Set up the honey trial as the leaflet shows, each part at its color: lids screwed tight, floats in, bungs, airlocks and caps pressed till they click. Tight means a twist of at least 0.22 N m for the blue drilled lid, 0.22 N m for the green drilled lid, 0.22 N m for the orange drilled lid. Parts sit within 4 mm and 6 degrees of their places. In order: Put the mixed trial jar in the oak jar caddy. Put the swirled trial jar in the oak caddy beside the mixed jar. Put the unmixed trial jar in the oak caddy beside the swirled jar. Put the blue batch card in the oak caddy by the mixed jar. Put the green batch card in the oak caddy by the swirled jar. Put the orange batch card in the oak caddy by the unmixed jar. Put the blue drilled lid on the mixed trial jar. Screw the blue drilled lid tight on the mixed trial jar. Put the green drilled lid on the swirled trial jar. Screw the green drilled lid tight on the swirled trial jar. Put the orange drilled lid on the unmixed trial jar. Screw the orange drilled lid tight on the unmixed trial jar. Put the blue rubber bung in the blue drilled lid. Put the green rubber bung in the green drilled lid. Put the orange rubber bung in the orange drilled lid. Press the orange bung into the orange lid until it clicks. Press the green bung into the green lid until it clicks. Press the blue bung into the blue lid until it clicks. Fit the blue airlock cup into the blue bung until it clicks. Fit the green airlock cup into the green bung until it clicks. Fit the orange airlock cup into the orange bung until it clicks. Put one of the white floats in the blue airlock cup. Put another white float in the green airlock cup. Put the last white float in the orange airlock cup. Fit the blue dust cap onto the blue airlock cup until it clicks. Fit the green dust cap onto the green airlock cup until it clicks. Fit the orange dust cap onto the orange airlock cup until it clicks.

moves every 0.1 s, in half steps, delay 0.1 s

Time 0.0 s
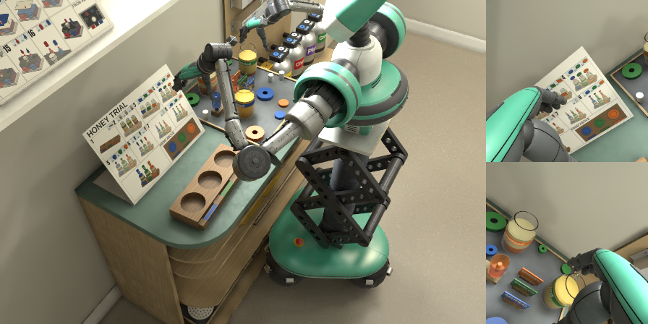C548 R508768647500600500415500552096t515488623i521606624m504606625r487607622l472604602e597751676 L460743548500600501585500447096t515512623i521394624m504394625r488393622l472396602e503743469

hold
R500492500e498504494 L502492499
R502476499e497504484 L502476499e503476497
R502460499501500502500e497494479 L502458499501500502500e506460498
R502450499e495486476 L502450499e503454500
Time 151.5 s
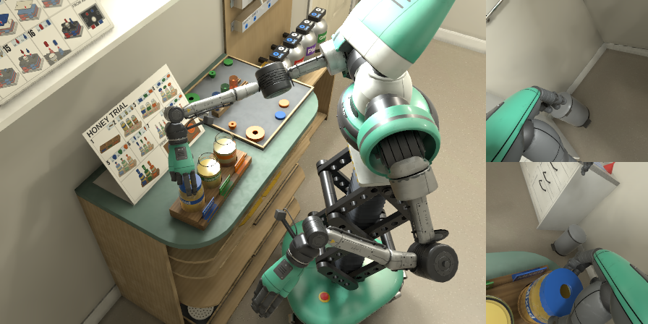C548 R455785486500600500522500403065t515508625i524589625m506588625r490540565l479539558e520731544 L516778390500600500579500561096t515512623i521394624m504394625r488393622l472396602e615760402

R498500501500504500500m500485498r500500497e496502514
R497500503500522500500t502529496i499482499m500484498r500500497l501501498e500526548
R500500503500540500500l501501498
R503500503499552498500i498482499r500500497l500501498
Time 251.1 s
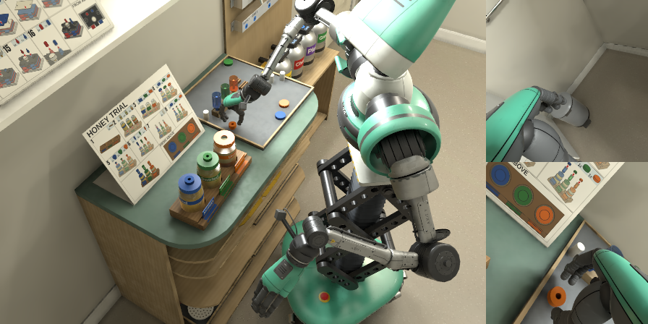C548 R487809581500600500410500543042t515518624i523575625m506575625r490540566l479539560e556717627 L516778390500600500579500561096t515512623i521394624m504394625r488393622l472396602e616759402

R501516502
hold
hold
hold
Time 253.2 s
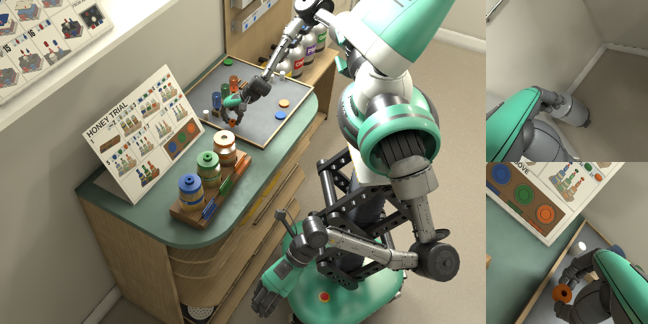C548 R486804579500600500409500541021t515528624i523565625m506565625r491540558l479540552e557716628 L516778390500600500579500561096t515512623i521394624m504394625r488393622l472396602e616759402

R496414456500476500500
R494416444500474500500
R492422433500472500500r499501499l500501499
R489426427500472500500e473478487
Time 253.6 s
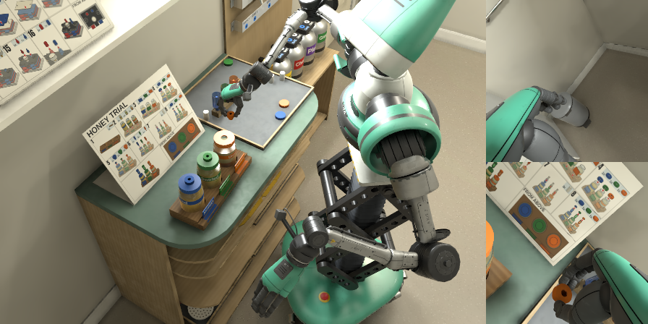C548 R485786568500600500403500523021t516528624i523565625m506564625r490541557l478541552e558712629 L516777390500600500579500561096t515512623i521394624m504394625r488393622l472396602e616759402

R490434421500472500500e460476479
R490442416500472500500r500502499e454476474
R489456411500472500500e448482468
R488466407500472500500e442484458
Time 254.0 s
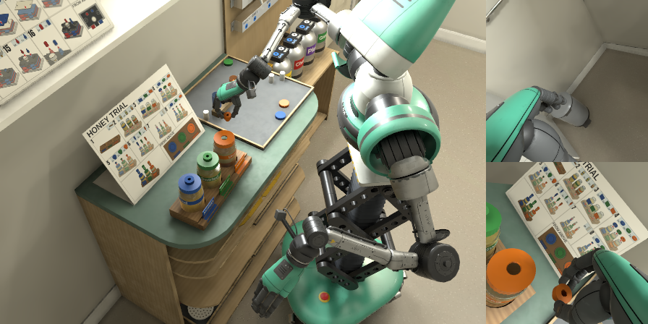C548 R483774550500600500400500502021t516528624i523565625m506564625r490543556l478542551e548707623 L516778390500600500579500561096t515512623i521394624m504394625r488393622l472396602e615760402

R490484413499474498500e445488455
R492502430499480498500
R494512457498488501500
R497516481
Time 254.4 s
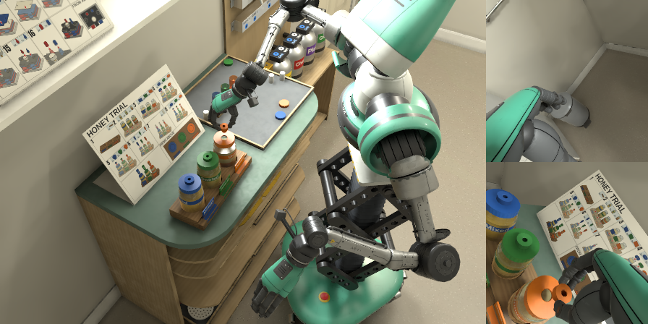C548 R481773534500600500401500487021t516528624i523565625m506564625r490543556l478542551e538706615 L516778390500600500579500561096t515512623i521394624m504394625r488393622l472396602e616759402

R499510496
R502506499
hold
hold
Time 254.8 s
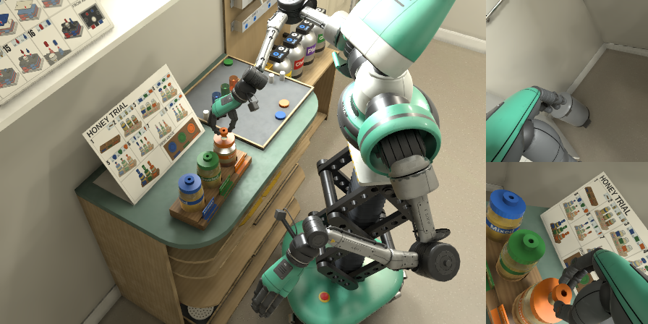C548 R481775534500600500401500487022t516528624i523565625m506565625r490543556l478542551e538707615 L516777390500600500579500561096t515512623i521394624m504394625r488393622l472396602e616759402

hold
R500510503
R498520504
R498520504
R501516502
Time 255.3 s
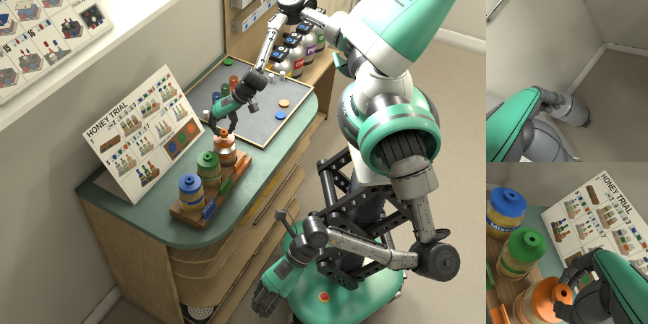C548 R481778534500600500401500487022t516527624i523565625m506565625r490543556l478542551e538709615 L516777390500600500579500561096t515512623i521394624m504394625r488393622l472396602e616759402

R500514500
R500514500
R500508500
hold
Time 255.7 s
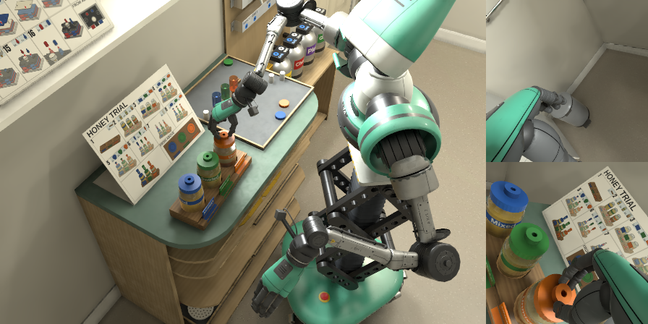C548 R481780534500600500401500487023t516527624i523565625m506565625r490543556l478542551e537710615 L516777390500600500579500561096t515512623i521394624m504394625r488393622l472396602e616759402

hold
Rt500507499i500497500m500497499
Rt499500500i500499500m500499500
Rt500499500i500501500m500501500
Rt500499500i500502500m500502500
Rt500499500i500503500m500503500
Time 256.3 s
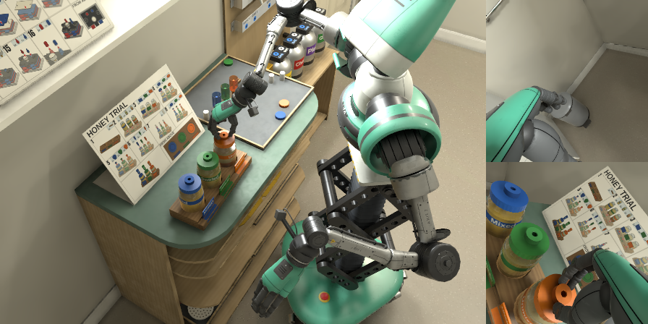C548 R481781534500600500401500487026t515525624i524566625m506566626r490543556l478542551e537710615 L516778390500600500579500561096t515512623i521394624m504394625r488393622l472396602e616759402

Rt500498500i500503500m500503500
Rt500493500i500507500m500508500r500498504l500499503
Rt500491500r500499503
Rt500492500r500498507l501498506
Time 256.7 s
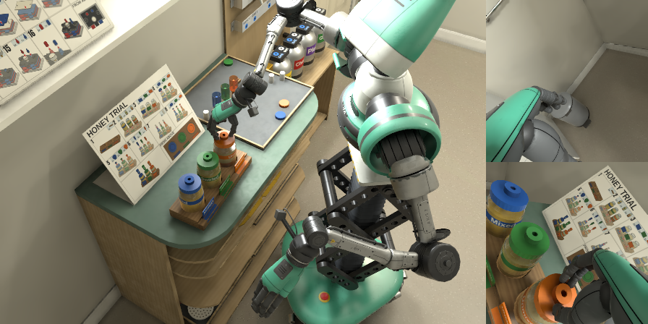C548 R481781534500600500401500487038t515520624i524573626m506573626r490542559l478541553e537710615 L516778390500600500579500561096t515512623i521394624m504394625r488393622l472396602e616759402

Rt500494500m500501500
Rr500500504l500500503
Rt499498500r500500502l500500502
Rr500500502l500500502
Rt499502500r500499502
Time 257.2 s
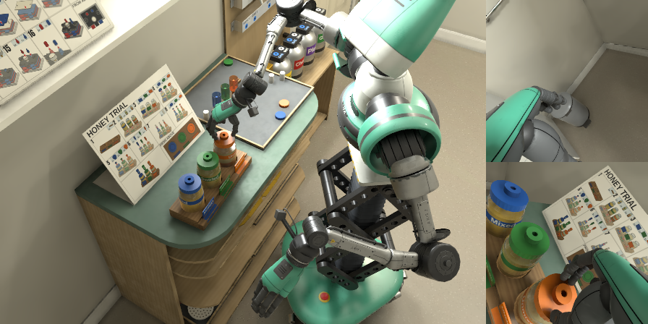C548 R481781534500600500401500487044t515515624i524574626m506575626r490541565l478540559e537710615 L516778390500600500579500561096t515512623i521394624m504394625r488393622l472396602e616759402

Rt500505500i500498500m500498500
R500492500t501511499i499495499m500495499r500500498l500500499
R500478500500498503500t501516498i499493499m500493498r500500497l501500497
R501470502495494510500t500499500i500502500m500502500r500500501l500499501
R505474503492490518500t499494501r500500502l500500501
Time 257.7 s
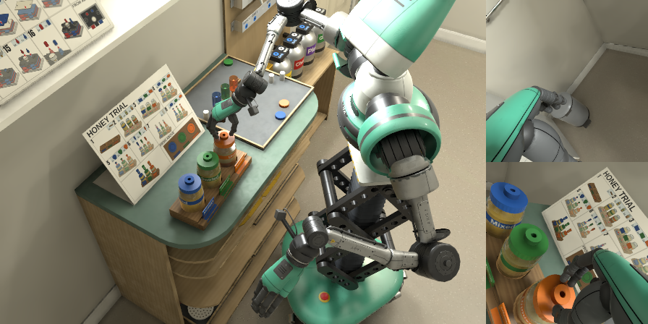C548 R481778534498600499401498486027t516527623i523569625m506569624r490540563l479540557e539709616 L516778390500600500579500561096t515512623i521394624m504394625r488393622l472396602e616759402

R507478505491490524500l500500502
R504488502493494517500r500500501
hold
hold
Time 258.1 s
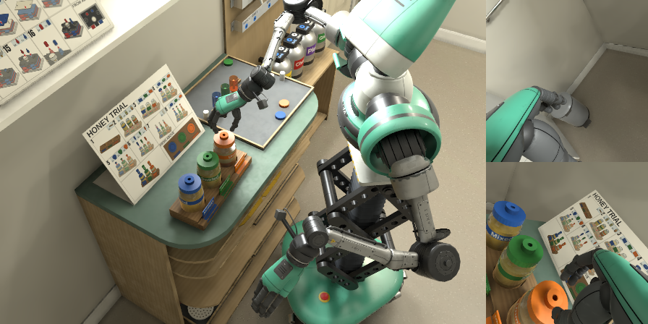C548 R481774534486599493403484481040t515519624i524574625m506574625r490540566l479539559e544710620 L516777390500600500579500561096t515512623i521394624m504394625r488393622l472396602e616759402

R499500498
Rt509505500i501509500m500503501
Rt537523495i502528498m500520503r500498510l500500502
Rt552544480i503551486m499543499r497519544l498504525
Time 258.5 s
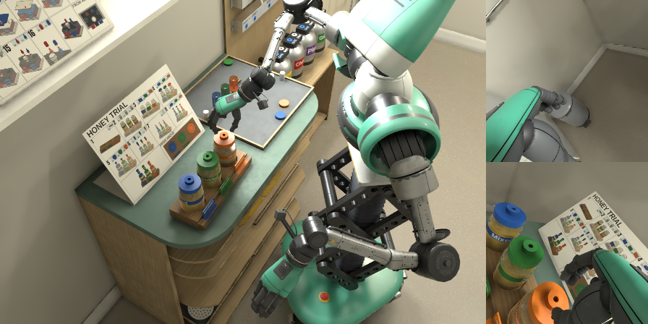C548 R481774534486599493403485481041t520521625i524579625m507576626r490540566l479539559e543710620 L516778390500600500579500561096t515512623i521394624m504394625r488393622l472396602e616759402

Rt543560464i502556475m498559487r493568551l489533544
Rt507564455i501536479m498556475r493600521l485571531
Rt487546467l485575504
Rt490520484i500507493m499510492r499539482l488548486
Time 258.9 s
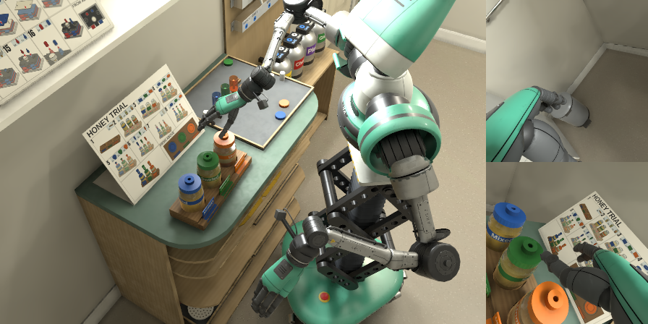C548 R481774534486599493403485481036t568590585i527637603m505643611r483619616l468588604e543710620 L516778390500600500579500561096t515512623i521394624m504394625r488393622l472396602e616759402

Rt495504498i497498503m500496504r500513490
Rt499488508i491471521m499463519r500489508l498502498
Rt491475513i490436529m500417506r503441517l503470514
Rt479462509i494424519m501406471r506406490l512431502
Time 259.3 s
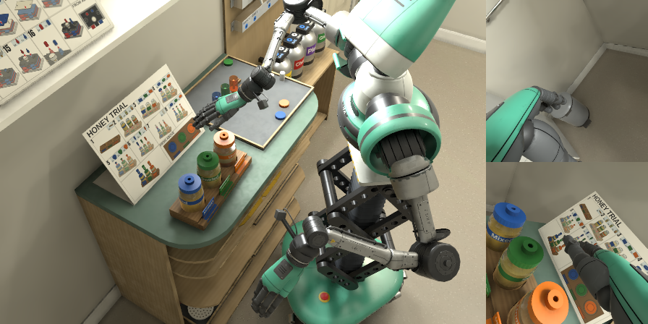C548 R481774534486599493403485481014t557596582i521624615m504626620r483633608l461617591e543710620 L516777390500600500579500561096t515512623i521394624m504394625r488393622l472396602e616759402

Rt467455497i499441505m502436451r506420456l516426474
Ri501472497r504459451l509453458
Ri500493498l506486468
Rt493493497i500498499m501499495l503500487
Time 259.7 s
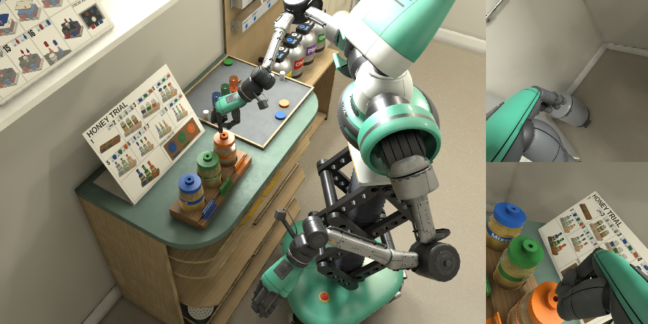C548 R481774534486599493403485481000t526549583i517554626m506544577r490540573l476538568e543710620 L516777390500600500579500561096t515512623i521394624m504394625r488393622l472396602e616759402

Rt497497498i499497500r500500495l501500495
R501498502497496505500t498498499
R503494503495494512500i500497500
R504492505493490519500i501496499
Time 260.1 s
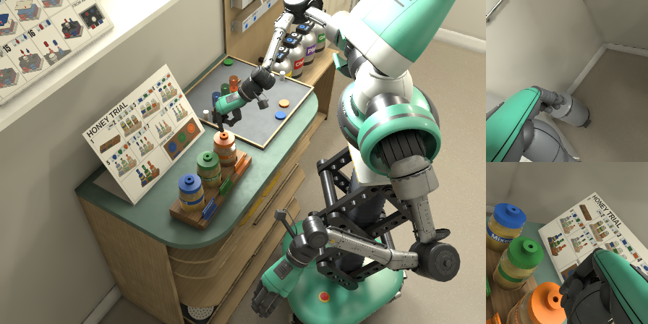C548 R481774534483598492404482479000t521545581i517552626m507543574r490540566l477538559e546711621 L515778390500600500579500561096t515512623i521394624m504394625r488393622l472396602e616759402

R505492506491488524500
R505498506490488522500
R503508503492490518500
R501522502494494511500
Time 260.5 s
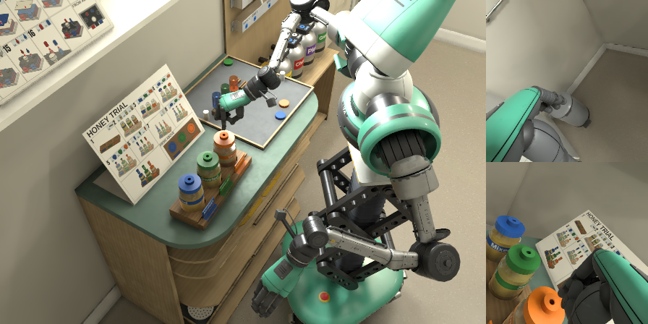C548 R481773535469594484410465473000t521544581i518547624m507543574r490540566l477538559e552714626 L516777390500600500579500561096t515512623i521394624m504394625r488393622l472396602e616759402

R500534500
R500532500
R500524500
R500518500
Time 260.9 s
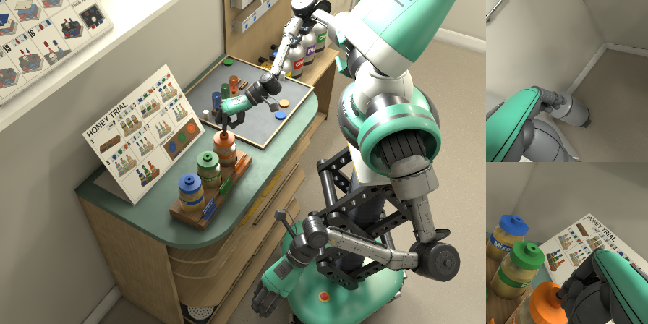C548 R481778535466592481412462473000t521544581i518547624m507543574r490540566l477538559e552717626 L516778390500600500579500561096t515512623i521394624m504394625r488393622l472396602e616759402

R501526502
R500532500i499501500
R500538500i499501500
R497538500502500496500
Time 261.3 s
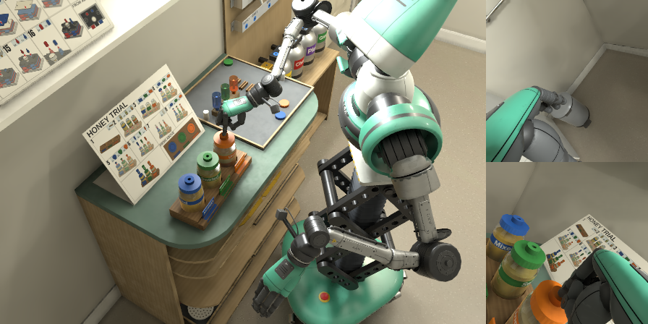C548 R482779535464591481413460473000t521544581i517548624m507543574r490540566l477538559e553718625 L516777390500600500579500561096t515512623i521394624m504394625r488393622l472396602e616759402

hold
hold
R497514500
R496490498e496482501
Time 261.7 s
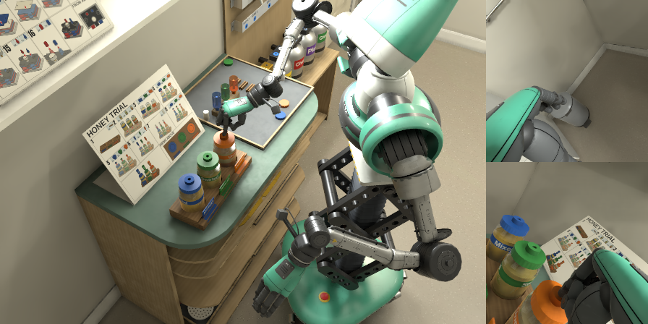C548 R482779535464591481413459472000t521544581i517548625m507543574r490540566l477538559e553718626 L516777390500600500579500561096t515512623i521394624m504394625r488393622l472396602e616759402

R486466481502498496500
R477448459502496499500
R468462433500494500500i500502501
R457484415500492500500
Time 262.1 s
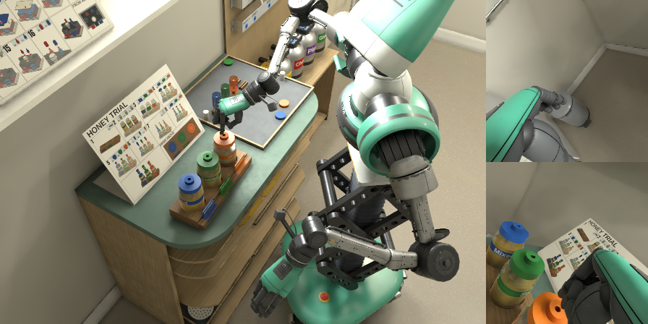C548 R478772529466592481413462470000t521544581i517547624m507543574r490540566l477538559e545714621 L515777390500600500579500561096t515512623i521394624m504394625r488393622l472396602e616759402

R456500416500490500500
R462508429500492500500i500501500e444504442
R475522456e463508458
R489532478498498501500e482514476
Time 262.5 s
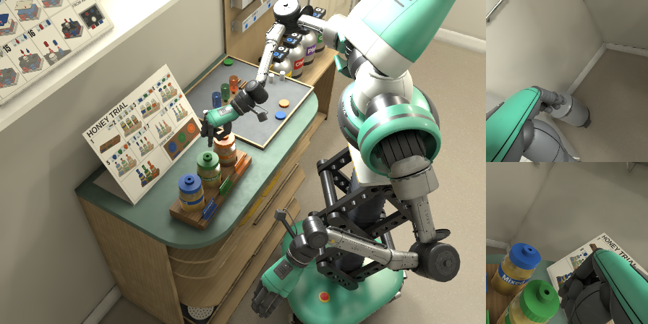C548 R470773512468592479414462465000t521544581i518547624m507543574r490540566l478538559e532715609 L515778390500600500579500561096t515512623i521394624m504394625r488393622l472396602e616759402

R498532494
R502528499i499502501
R500524500500500500500
R500524500
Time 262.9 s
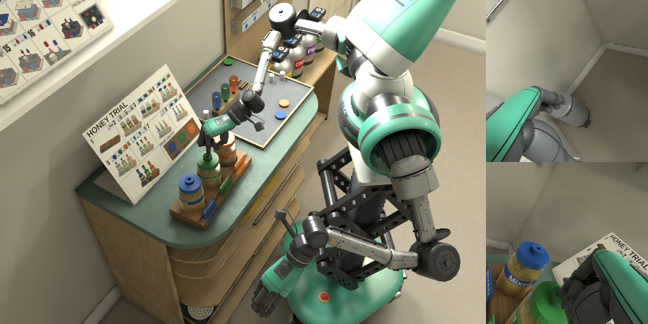C548 R469779510467592478415461464000t521544581i517547624m507543574r490540566l478538559e532718607 L516777390500600500579500561096t515512623i521394624m504394625r488393622l472396602e616759402

R500532500
R498538501
R498540501
hold
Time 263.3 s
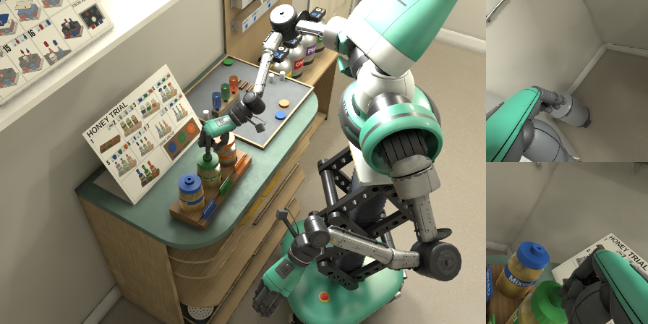C548 R469779510465591478416459465000t521544581i517548624m507543574r490540566l478538559e532720607 L516777391500600500579500561096t515512623i521394624m504394625r488393622l472396602e616759402

hold
hold
R496516501
R495492497
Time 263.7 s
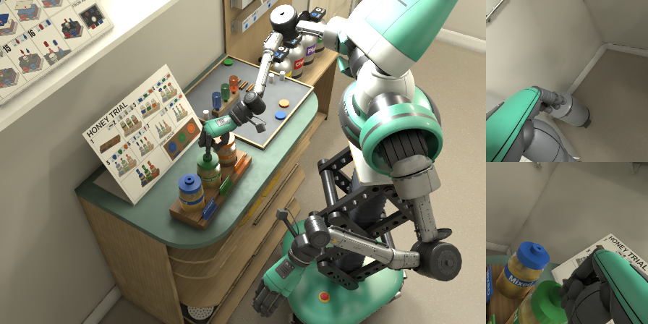C548 R469779511466591478415460464000t521544581i517549625m507543574r490540566l478538559e532719608 L516777390500600500579500561096t515512623i521394624m504394625r488393622l472396602e616759402

R484466479502498496500e485472486
R476448457e474466470
R467462435500494500500e462476448
R459484416500492500500
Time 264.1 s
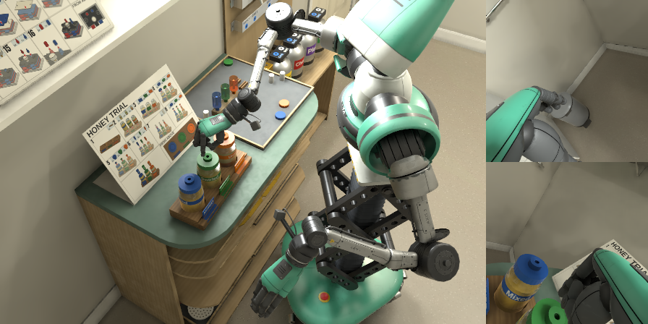C548 R464772502468592478416462462000t521544581i517548625m507543574r490540566l478538559e526714601 L516777390500600500579500561096t515512623i521394624m504394625r488393622l472396602e616759402

R456500416500494500500
R461508428500496500500
R475524456
R489534478498498501500
